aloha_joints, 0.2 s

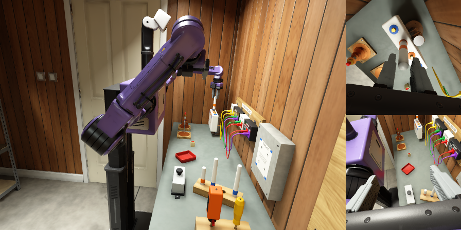R joints 137 98 94 109 116 127 -84, 276 -322 580, 2 87 -49, 100 -2 0, 94. L joints 150 64 17 67 -31 -104 -113, 483 606 315, 0 0 -100, 75 -66 0, 29. Torso joints 834. Base. Camera 295 -997 642, -10 95 -30, 99 11 5
[2.621, 1.110, 0.304, 1.162, -0.536, -1.808, -1.967, 0.31, 2.387, 1.708, 1.645, 1.896, 2.027, 2.215, -1.467, 1.00, 0.834, 0.000, 0.000, 0.000]

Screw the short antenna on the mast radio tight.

[2.657, 1.027, 0.155, 1.161, -0.449, -1.723, -1.423, 0.31, 2.387, 1.708, 1.645, 1.896, 2.027, 2.216, -1.468, 1.00, 0.834, 0.000, 0.000, 0.000]
